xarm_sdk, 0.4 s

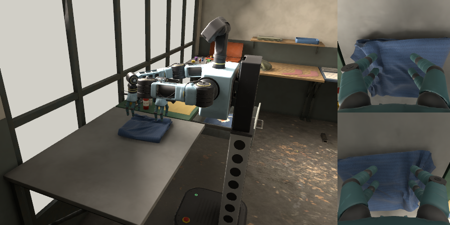R 582 -61 836, 1 -2 -100, 4 -100 2, 67, tips 19 -42 131, 19 42 131, -19 42 131, -19 -42 131. L 390 -67 835, 0 -2 -100, -4 100 -2, 67, tips 19 41 131, 19 -42 131, -19 -42 131, -19 42 131. Base. Camera -151 1304 1512, 31 -86 -40, -94 -35 3
right.set_servo_cartesian([581.9, -61.5, 836.3, 179.1, -0.3, 2.1])
right.set_gripper_position(512)
right.move_thumb(18.8, -41.6, 130.7)
right.move_index(18.6, 41.9, 131.0)
right.move_middle(-18.6, 41.7, 131.2)
right.move_ring(-18.6, -42.1, 130.7)
left.set_servo_cartesian([389.6, -67.1, 835.0, -179.1, 0.0, -177.8])
left.set_gripper_position(510)
left.move_thumb(18.7, 41.4, 131.5)
left.move_index(18.6, -41.9, 131.1)
left.move_middle(-18.6, -41.7, 130.9)
left.move_ring(-18.6, 41.5, 131.2)
base.move(0.0, 0.0, 0.0)

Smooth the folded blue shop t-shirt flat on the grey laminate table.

right.set_servo_cartesian([581.9, -35.1, 835.7, 179.8, -0.2, 2.1])
right.set_gripper_position(517)
right.move_thumb(18.8, -41.8, 130.7)
right.move_index(18.6, 42.2, 131.0)
right.move_middle(-18.6, 42.1, 131.2)
right.move_ring(-18.6, -41.7, 130.8)
left.set_servo_cartesian([385.7, -43.3, 835.2, -179.8, -0.2, -177.8])
left.set_gripper_position(514)
left.move_thumb(18.7, 41.6, 131.4)
left.move_index(18.6, -42.4, 131.0)
left.move_middle(-18.6, -42.1, 130.9)
left.move_ring(-18.6, 41.9, 131.2)
base.move(0.0, 0.1, 0.0)
